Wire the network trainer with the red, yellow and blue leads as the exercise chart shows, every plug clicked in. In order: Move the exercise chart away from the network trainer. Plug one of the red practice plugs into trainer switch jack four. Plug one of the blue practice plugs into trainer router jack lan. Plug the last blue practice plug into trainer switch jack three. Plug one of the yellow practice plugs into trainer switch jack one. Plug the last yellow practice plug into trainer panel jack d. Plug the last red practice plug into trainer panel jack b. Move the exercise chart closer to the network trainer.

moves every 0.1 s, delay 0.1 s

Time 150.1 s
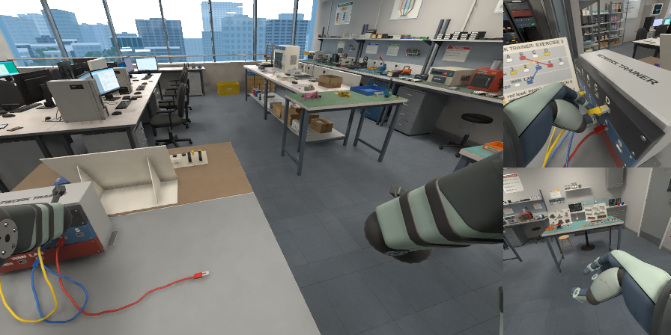C530 R598594343518557580598500478019t513517604i513561605m505536562r492534556e556513276 L361608356482573566597501525001t512469603i513449605m506463553r492464547e429537283

L501500500508500502500t504485494i503516494
L502501500515500503500t503488495i502513495
L502502500519500504500t503490496i502511496
L502502500520500505500t503491497i502510497
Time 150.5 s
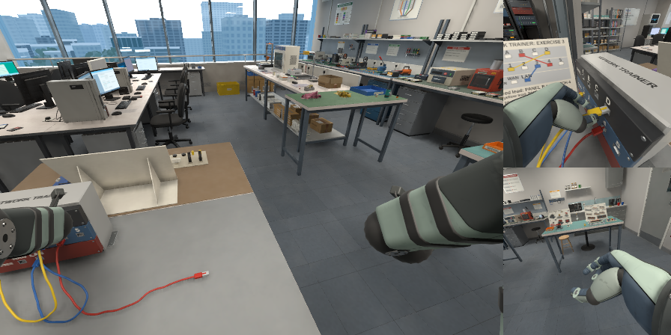C530 R598594343518557580598500478019t513517604i513561605m505536562r492534556e556513277 L361608357480566573597501525002t512470603i513449605m506463553r492464547e428537283

L502502500520500505500t503492498i501509497
L502502501520500505500t503493498i501508497
L502502501521500505500t501493498i501508498
L502502501521500505500t501493498e499523512
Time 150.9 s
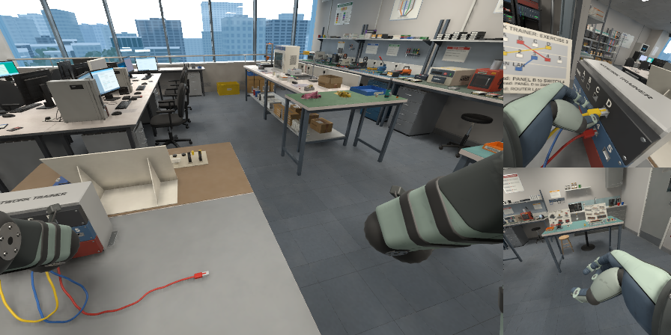C530 R598594343518557580598500478019t513517604i513561605m505536562r492534556e556513277 L361609357476542588597500526002t512470603i513449604m506463553r492464547e427541285

L502502501521501505500i501507498
L502502502519501505500
L501501501512500503500
L501499501
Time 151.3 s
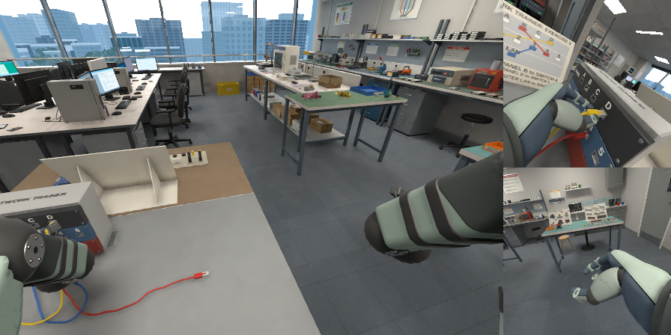C530 R598594343518557580598500478019t513517604i513561605m505536562r492534556e556513277 L362609357475515596597499526002t511470603i513448605m506463553r492464547e425550289

hold
hold
L501497501502500497500
L501496500503500494500
